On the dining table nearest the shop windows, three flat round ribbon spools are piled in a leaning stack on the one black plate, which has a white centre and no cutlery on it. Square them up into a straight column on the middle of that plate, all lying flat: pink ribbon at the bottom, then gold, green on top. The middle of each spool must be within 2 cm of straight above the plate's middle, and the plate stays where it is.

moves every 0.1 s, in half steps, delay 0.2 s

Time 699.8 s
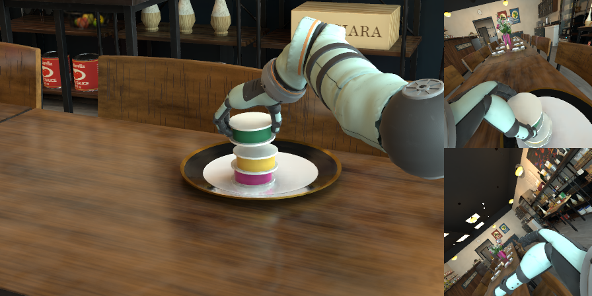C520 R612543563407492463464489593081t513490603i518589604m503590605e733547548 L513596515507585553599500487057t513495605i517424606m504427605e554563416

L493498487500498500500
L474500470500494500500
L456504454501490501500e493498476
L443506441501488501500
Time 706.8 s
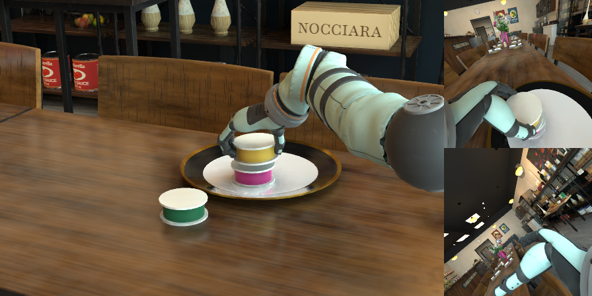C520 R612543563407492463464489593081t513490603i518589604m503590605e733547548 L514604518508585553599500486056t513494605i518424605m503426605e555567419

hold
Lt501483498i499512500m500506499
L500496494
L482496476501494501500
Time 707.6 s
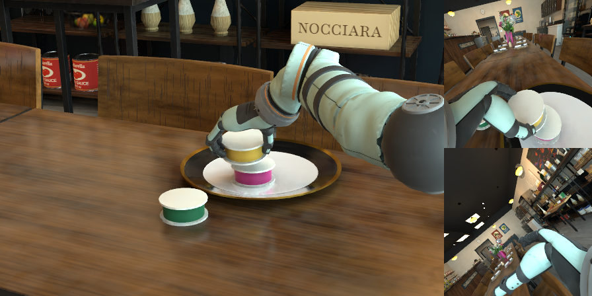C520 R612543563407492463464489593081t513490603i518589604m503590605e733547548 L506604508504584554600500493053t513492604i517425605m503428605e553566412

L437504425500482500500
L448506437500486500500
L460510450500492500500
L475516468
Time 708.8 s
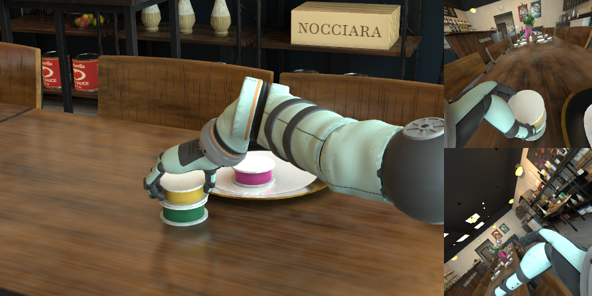C520 R612543563407492463464489593081t513490603i518589604m503590605e733547548 L488609489496584553600500507054t513493604i518425605m503428605e552568402

L501498499t500501500i500499500m500498500
Lt500501500i500498500m500498500
Lt500502500i500498500m500497500
Lt500507500i500495500m500494500
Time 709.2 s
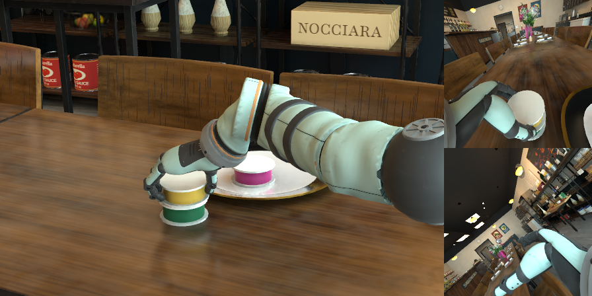C520 R612543563407492463464489593081t513490603i518589604m503590605e733547548 L488610489496584553600500507058t512495604i518423605m503426605e552568402

Lt501513500i500490500m500489501
Lt500512499i500490499m500489500
Li500496499
Lt500502500
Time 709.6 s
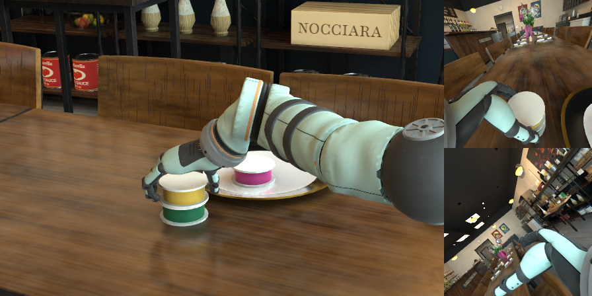C520 R612543563407492463464489593081t513490603i518589604m503590605e733547548 L488609489496584553600500507080t513507604i518412605m503416605e552568402

L502494496
L502488496
L501478499i500498499
L501464499i500497499
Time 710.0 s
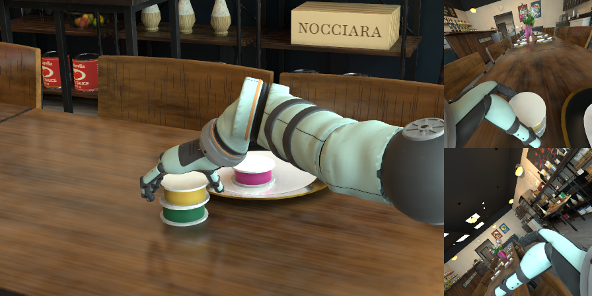C520 R612543563407492463464489593081t513490603i518589604m503590605e733547548 L488609488496584553600500507081t513509604i518416606m503413605e551568402

L507454502500502500500
L522458517500506500500
L540466536500512500500
L555480552501516499500
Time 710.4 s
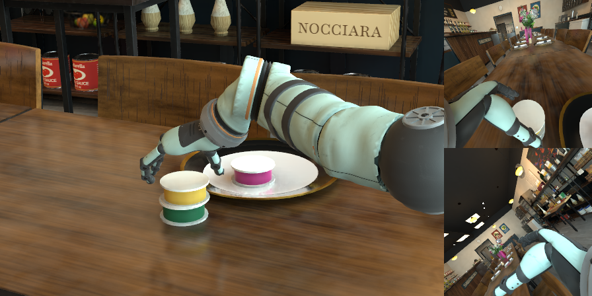C520 R612543563407492463464489593081t513490603i518589604m503590605e733547548 L490601490497584553600500505081t513509604i518415606m503413605e551565402

L565494562501516499500
L567504564500516500500e508502537
L565510559501518501500
L551518548501516501500
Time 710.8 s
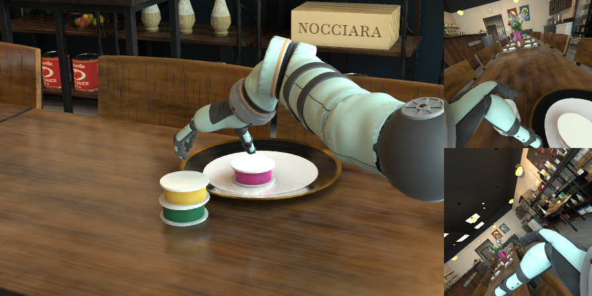C520 R612543563407492463464489593081t513490603i518589604m503590605e733547548 L504599504504584553600500493081t513509604i518415606m503413605e552564408

L535524530501512499500
L518514513
hold
hold
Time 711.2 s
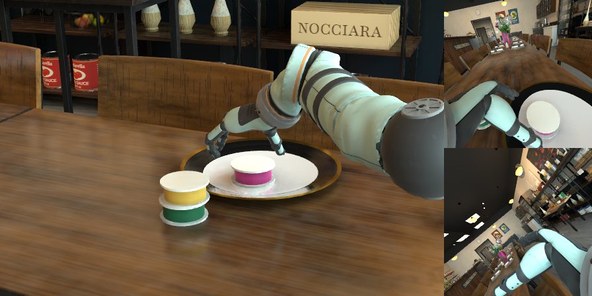C520 R612543563407492463464489593081t513490603i518589604m503590605e733547548 L512604512508584554599500485081t513509604i518415606m503413605e553567412

L501500499
L504512513
L506524527
L508532531499500501500
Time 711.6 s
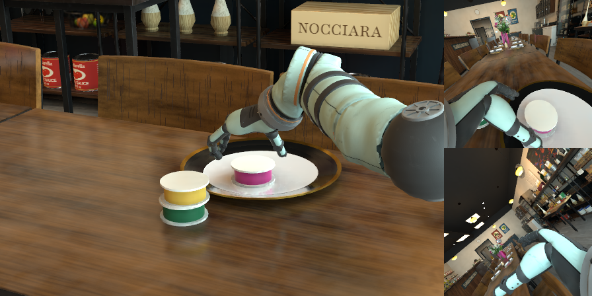C520 R612543563407492463464489593081t513490603i518589604m503590605e733547548 L512605513508584554599500484081t513509604i518415606m503413605e554568414

L506534530
L504532521
L504526513
L504514504
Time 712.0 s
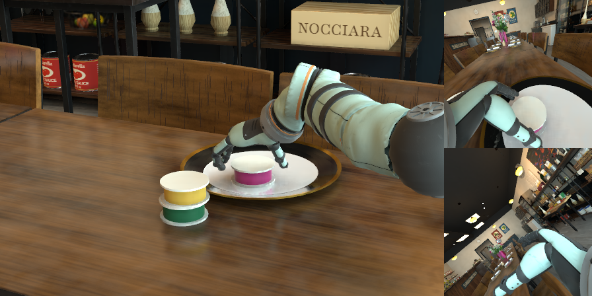C520 R612543563407492463464489593081t513490603i518589604m503590605e733547548 L513613520508584553599500484081t513509604i518415606m503413605e558571422

hold
hold
hold
Lt500492501i500503500m500507501
L501496499t500486501i500509500m500512501
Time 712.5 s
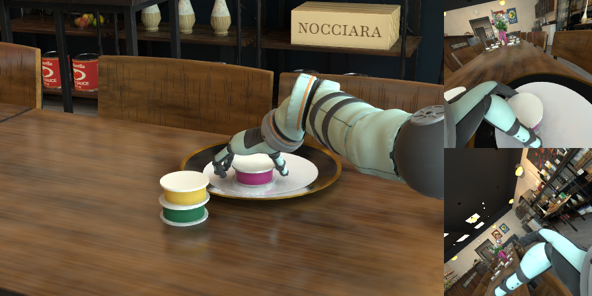C520 R612543563407492463464489593081t513490603i518589604m503590605e733547548 L513616521508584553599500484081t513509604i518415605m503413605e559572423

Lt500487500i500508499m500512500
Lt500503500i500495499m500511500
Lt500498501i500496501m500498500
Lt500491501i500502501m500497500
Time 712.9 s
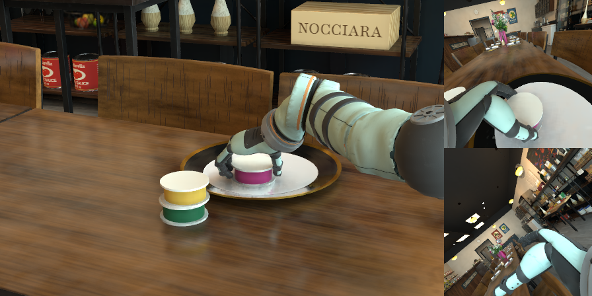C520 R612543563407492463464489593081t513490603i518589604m503590605e733547548 L513616521508584553599500484064t513499605i518420606m503426605e559572424

Lt501481500i500511502m500500499
hold
L503492497i500511501m500504500
L503486500t501488499i499514501m500505500
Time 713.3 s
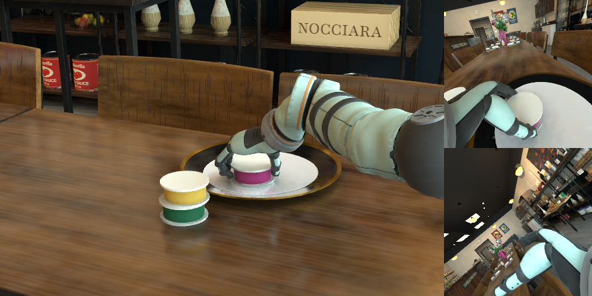C520 R612543563407492463464489593081t513490603i518589604m503590605e733547548 L513616521508584553599500484059t513494605i518418606m503425605e559572424

L505482509501502499500
L509482521501504499500i499510500
L514488529
L515498530501502501500
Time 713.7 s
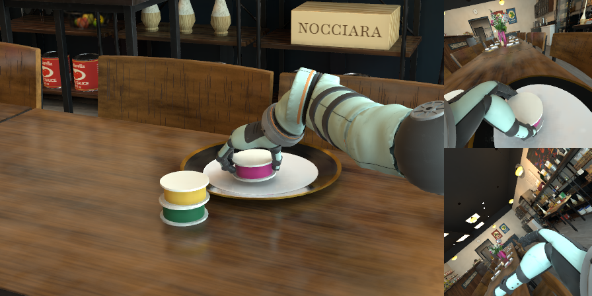C520 R612543563407492463464489593081t513490603i518589604m503590605e733547548 L514613524510584553599500483057t513494605i517422606m503427605e560571426

L511506523501504501500
L505510511
L503508503
hold
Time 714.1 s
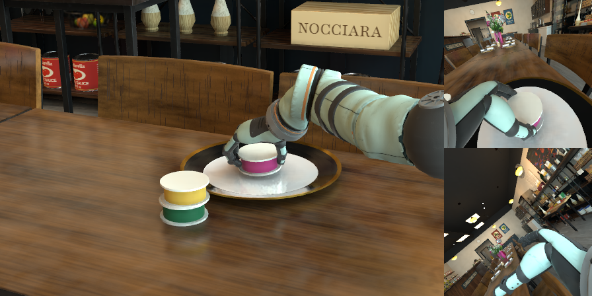C520 R612543563407492463464489593081t513490603i518589604m503590605e733547548 L516615529510584553598500481057t513494605i517422606m503426605e563571432

hold
hold
L503498497t500493500i500504501m500502500
Lt500501500i500501500m500501500
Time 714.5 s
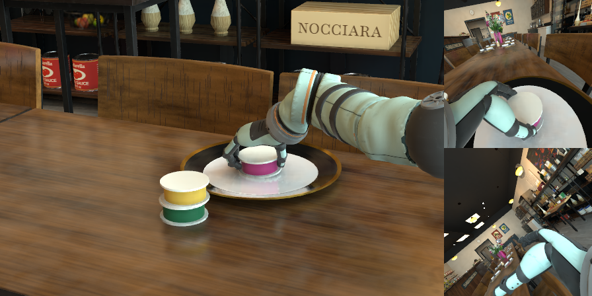C520 R612543563407492463464489593081t513490603i518589604m503590605e733547548 L516615529510584553598500481057t513494605i517422606m503426605e564571432

Li500499500m500499500
Lt500501500i500499500m500498500
Lt500501500i500498500m500497500
Lt500502500i500498500m500497500
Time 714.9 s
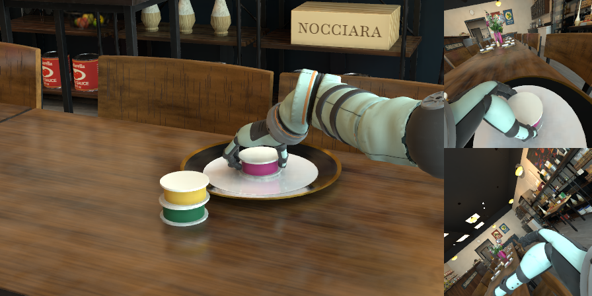C520 R612543563407492463464489593081t513490603i518589604m503590605e733547548 L516616529510584553598500481061t513496605i517420606m503425605e564571433

Lt500511500i500494499m500490500
Lt500514498i500492498m500489500
Lt500509499i500494499
hold
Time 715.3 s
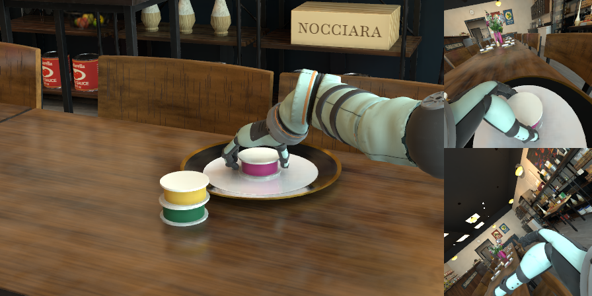C520 R612543563407492463464489593081t513490603i518589604m503590605e733547548 L516616529510584553598500481078t513506604i517414605m503416605e564571433

Li500501501
L503488497i500503501
L503478497
L502464496e492480497
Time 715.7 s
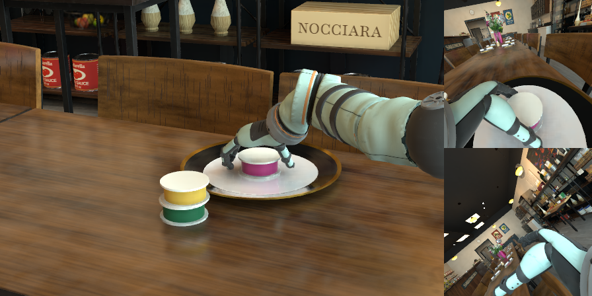C520 R612543563407492463464489593081t513490603i518589604m503590605e733547548 L516615529510584553598500481081t513509604i517412605m503413605e564571432

L502452493
L493448481500496500500
L485446467500494500500
L476458449500492500500
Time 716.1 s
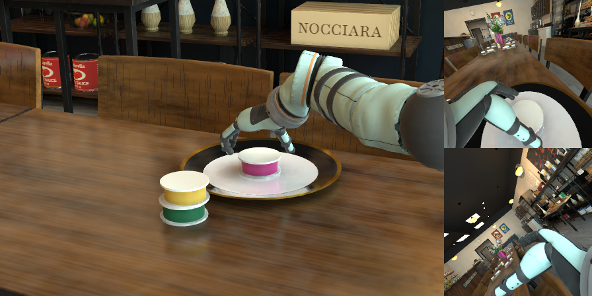C520 R612543563407492463464489593081t513490603i518589604m503590605e733547548 L515606528509584554598500482081t513509604i517413605m503412605e561566430

L466470433500490500500
L456480420500488500500
L452486410500486497500e476494434
L451488408500486497500e479492432
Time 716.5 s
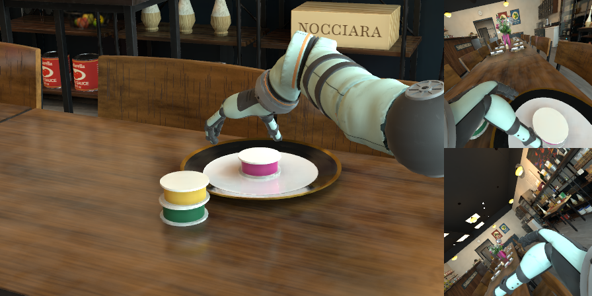C520 R612543563407492463464489593081t513490603i518589604m503590605e733547548 L508600514505584554599501490081t513509604i517413605m503412605e554565417

L450488407500488500500e484494435
L451490406499488501500
L452488410500488500500
L459498423499488499500
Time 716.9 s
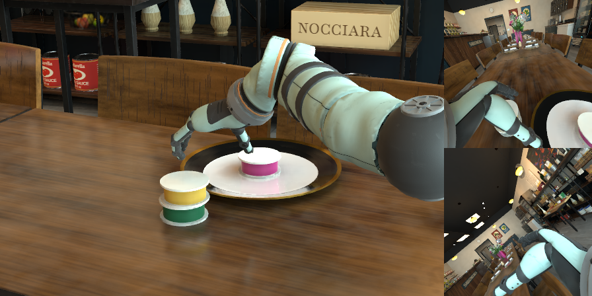C520 R612543563407492463464489593081t513490603i518589604m503590605e733547548 L496597494499584554600501500081t513509604i517413605m503412605e551563401

L467500437499490499500
L482500464
hold
L500496497
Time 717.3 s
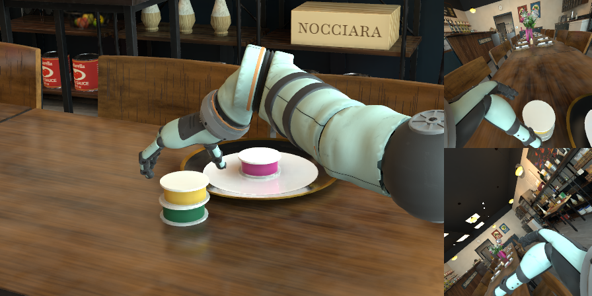C520 R612543563407492463464489593081t513490603i518589604m503590605e733547548 L489598481497584554600499507081t513509604i517413605m503412605e550564393

hold
L503498500
L503512514
L502526528
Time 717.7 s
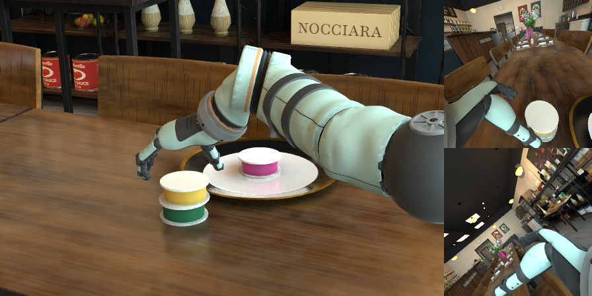C520 R612543563407492463464489593081t513490603i518589604m503590605e733547548 L489598481497584554600500507081t513509604i517413605m503412605e550564393

L502534534
L502536531500498503500
L501532521
L501522513
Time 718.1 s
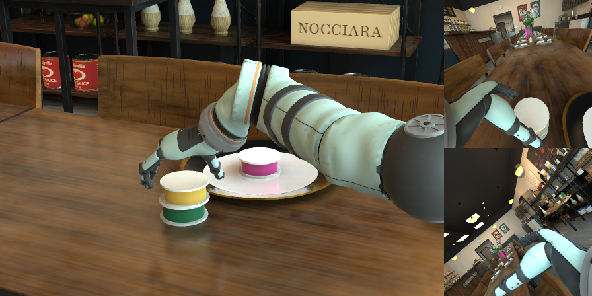C520 R612543563407492463464489593081t513490603i518589604m503590605e733547548 L489606488496584553600500507081t513509604i517413605m503412605e551567401

L501510504500500500500
hold
hold
Lt500495501i500504501m500503500
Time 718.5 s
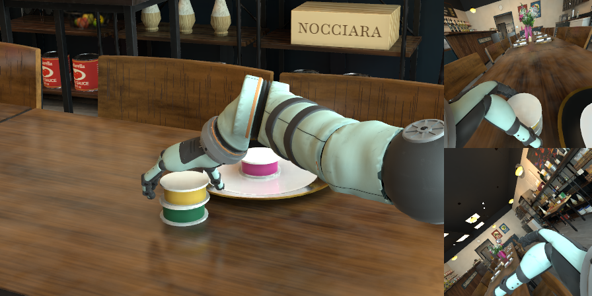C520 R612543563407492463464489593081t513490603i518589604m503590605e733547548 L489609490496584553600500507081t513509604i517413605m503413605e552569404

Lt500489501i500510501m500508500
Lt500487500i500512500m500512500
Lt500489500i500510500m500512500
Lt500501500i500498500m500499500
Lt500495501i500501501m500498500
Lt501488501i500507501m501500500
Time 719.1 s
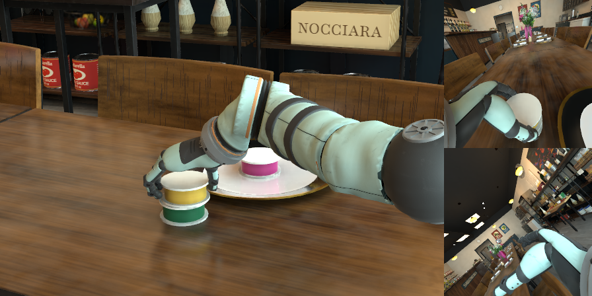C520 R612543563407492463464489593081t513490603i518589604m503590605e733547548 L488609490496584553600500507061t513498604i517423605m503425605e552569404

Lt501486501i500510501m500503500
Lt501486500i500512500m500505500
L503490497i500513500m500504500
L503482497t501487499m500504500
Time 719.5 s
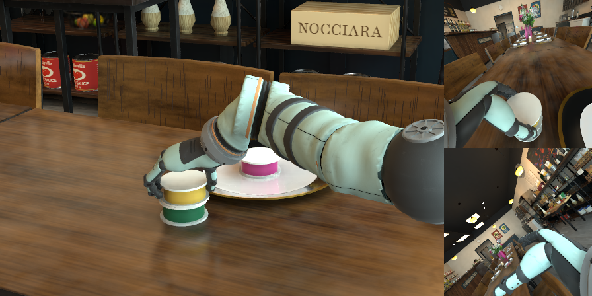C520 R612543563407492463464489593081t513490603i518589604m503590605e733547548 L488609490496584553600500507059t513495605i518422606m504424605e552569404

L501472499e496482501
L501468499
L502478496
L502490496
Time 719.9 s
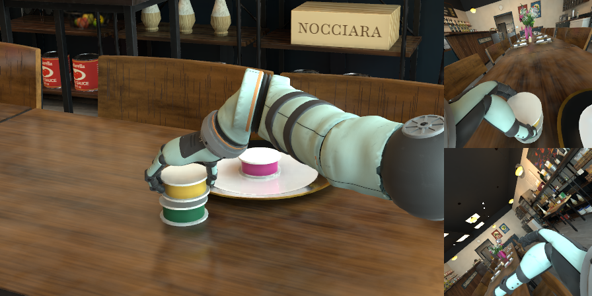C520 R612543563407492463464489593081t513490603i518589604m503590605e733547548 L489605490496584553600500507057t513495605i518424606m504426605e551566403

hold
hold
L518496522500506500500
L537496547500512500500
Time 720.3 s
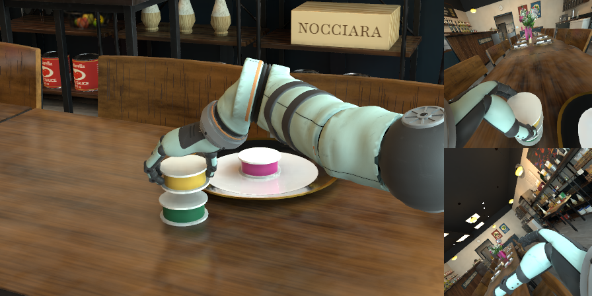C520 R612543563407492463464489593081t513490603i518589604m503590605e733547548 L489604490496584553600500507057t513495605i518424606m504426605e551566403

L549496566503516500500
L556496576503518500500
L558496580500518500500
L560496581500518500500
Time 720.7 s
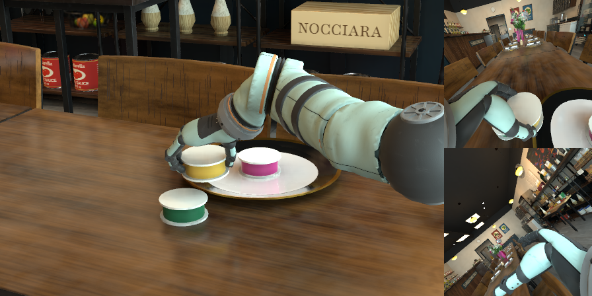C520 R612543563407492463464489593081t513490603i518589604m503590605e733547548 L499604504502584554600500496057t513495605i518424606m504426605e553567411

L558498578503518500500e521494560
L552502569503516500500
L545502559501510501500
L536508546500506500500
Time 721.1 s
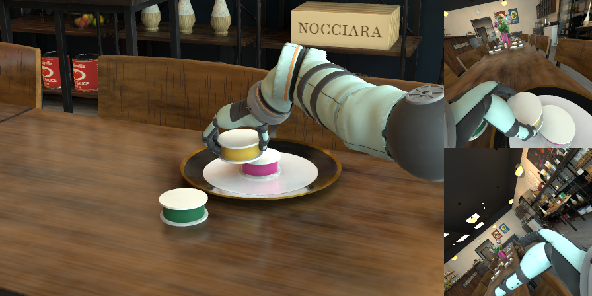C520 R612543563407492463464489593081t513490603i518589604m503590605e733547548 L511604522509584554599500483057t513495605i518424606m504426605e558566424

L522512526
L511514509
L506508500
hold
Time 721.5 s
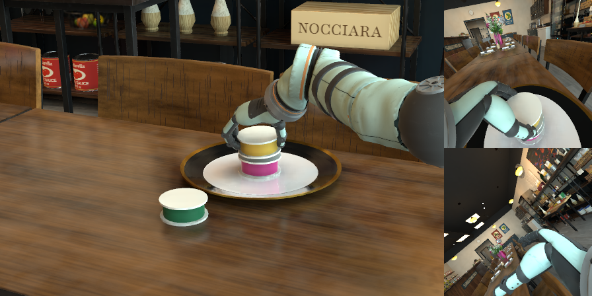C520 R612543563407492463464489593081t513490603i518589604m503590605e733547548 L516608529511584553598500480057t513495605i518424606m504426605e562567431

hold
hold
L501498499t501493500i499506500m500501499
Lt501500500i500501500m500501500
L502498496t500501500i500499500m500499500
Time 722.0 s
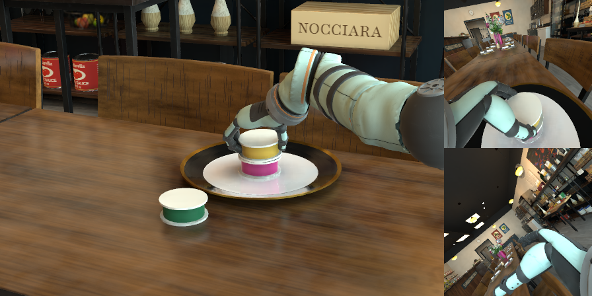C520 R612543563407492463464489593081t513490603i518589604m503590605e733547548 L516608530511584553598500480058t513495605i518424605m504426605e562567431

Lt500501500i500498500m500498500
Lt500501500i500498500m500497500
Lt500502500i500498500m500496500
Lt500509500i500492499m500491500
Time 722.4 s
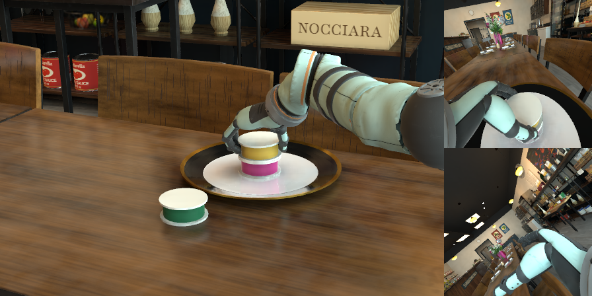C520 R612543563407492463464489593081t513490603i518589604m503590605e733547548 L516609529511584553598500480062t513498604i518421605m504424605e562568431

Lt500512499i500490499m500489500
Lt500508499i500494499m500492500
Li500499500
L503494497
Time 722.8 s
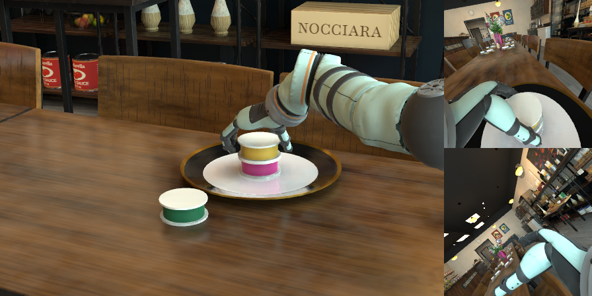C520 R612543563407492463464489593081t513490603i518589604m503590605e733547548 L516609529511584553598500480081t513508604i518411604m503414605e562568431

L503486497i500501501
L503478497
L502466496
L499456493
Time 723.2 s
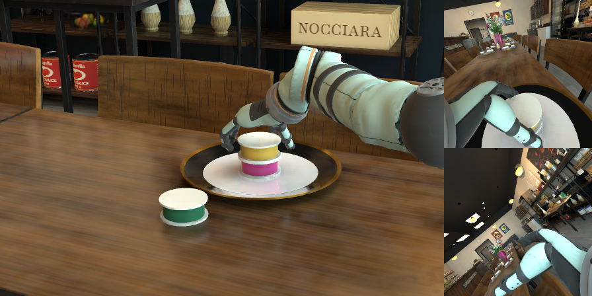C520 R612543563407492463464489593081t513490603i518589604m503590605e733547548 L516606529511584554598500480081t513509604i518413605m503413605e562567431

L491456476500496500500
L480466456500492500500
L467480434500490500500e473494448
L461492421500488500500e472498439
